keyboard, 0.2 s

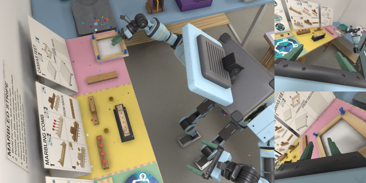R -141 1238 1073, -80 48 -37, -10 50 86, 48. L 246 1064 325, -73 41 55, 55 -13 82, 110. Base. Camera 1321, 0 86 51, 100 0 0

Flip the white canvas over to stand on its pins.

R> d11 r2 w16 k7 e2 j1
